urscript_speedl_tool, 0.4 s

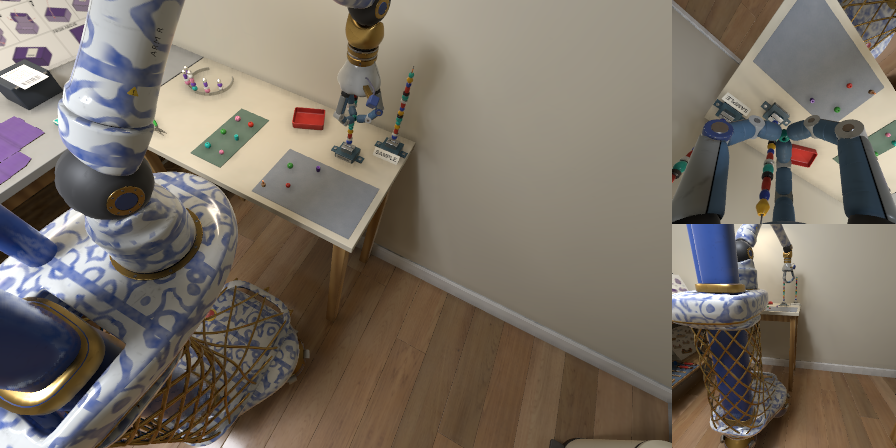R 71 498 613, 1 100 0, -96 1 27, 8, tips 0 -12 132, 11 6 131, -11 6 132. Base. Camera 1479, 5 84 54, 100 -6 0

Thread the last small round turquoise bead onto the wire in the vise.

speedl(in_tool([-0.069, 0.031, -0.132, -0.01, -0.01, -0.64]), a=5)
rq_move(255)
set_thumb([0.000, 0.000, 0.000])
set_index([0.000, 0.000, 0.000])
set_middle([0.000, 0.000, 0.000])
set_base([0.000, 0.000, 0.000])
